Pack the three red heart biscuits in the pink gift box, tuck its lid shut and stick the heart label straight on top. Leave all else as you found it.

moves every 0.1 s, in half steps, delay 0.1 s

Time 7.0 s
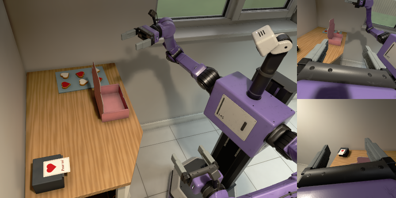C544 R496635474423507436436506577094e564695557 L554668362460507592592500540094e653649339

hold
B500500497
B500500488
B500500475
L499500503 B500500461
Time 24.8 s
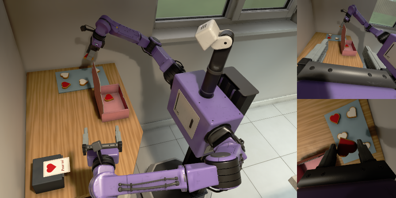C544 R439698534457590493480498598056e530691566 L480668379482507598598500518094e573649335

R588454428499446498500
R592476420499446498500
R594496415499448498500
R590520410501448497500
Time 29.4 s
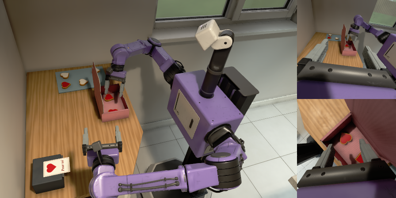C544 R479715479491591459402499520068e530693566 L480668379482507598598500518094e573649335

R454412616504526505503
R442416614502526506500
R432420609501526504500
R417424602501526502500
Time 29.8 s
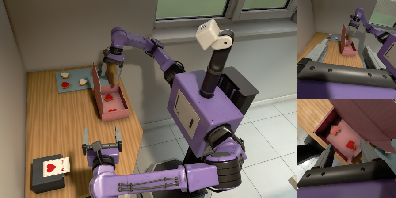C544 R472701497483591462405496532071e533695567 L480668379482507598598500519094e573649335

R402430592501526502500
R386438584501526502500
R376452573501526502500
R365470562501526502500
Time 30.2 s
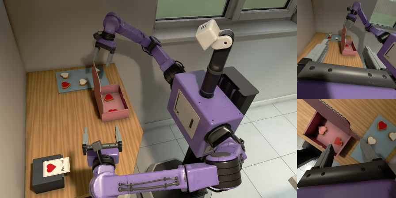C544 R458690511478591464411495544071e529690566 L480668379481507598598500519094e573649335

R358490554500526500500
R356518544500526500500e440460459
R359544534500526500500
R371574525500526500500
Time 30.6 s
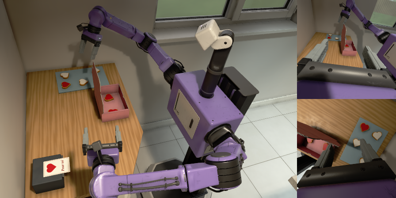C544 R437688518474591467417496556071e521682561 L480668379481507598598500519094e573649335

R385596518497526499500
R400614512497526499500
R413626507497526499500
R422632504497524499500
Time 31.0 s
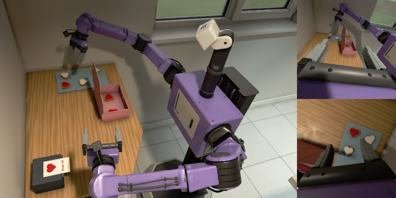C544 R419702521471591469425498566071e513680555 L480668379481507598598500519094e573649335

R433634498497522499500
R447620495499516498500
R460598491500512500500
R476564494500506500500
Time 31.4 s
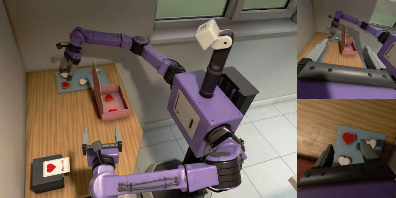C544 R409721520469591471432500574071e509683551 L480668379481507598598500519094e573649335

hold
R496514500
hold
hold
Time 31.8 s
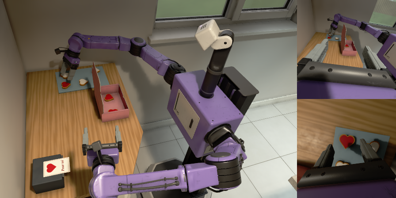C544 R407727520469591472434500575071e507685550 L480668379482507598598500519094e573649335

hold
R494520496
R488540490500498500497
R481558484
R476566481
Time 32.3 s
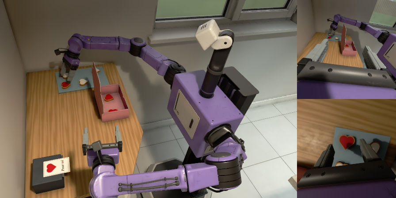C544 R407729519469591472434500575068e506686549 L481668379482507598598500519094e573649335

R478562481
R481552484501500502497
R488534490
R493520494501500502497
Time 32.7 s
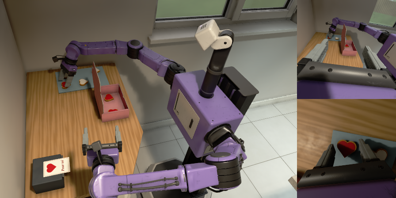C544 R403739516469591472433500574065e503688546 L480668379481507598598500519094e573649335

hold
R499504498500500500497
hold
R500500500500500500497
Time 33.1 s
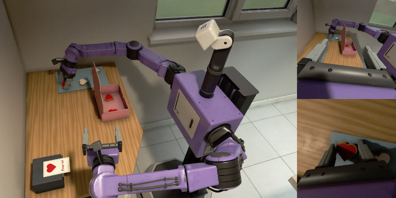C544 R402741516468591472433500574059e502689545 L480668379482507598598500519094e573649335

hold
R500500500500500500497
R500494500
R502470499
R504440500
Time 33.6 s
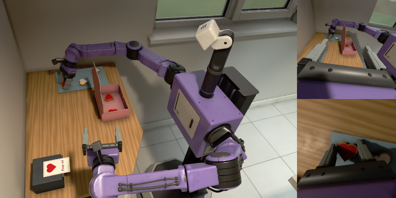C544 R402742516468591472433500574056e502689545 L480668379482507598598500519094e573649335

R518402502500496500500
R536378504500490500500
R555364505500482500500
R569360506501476502500
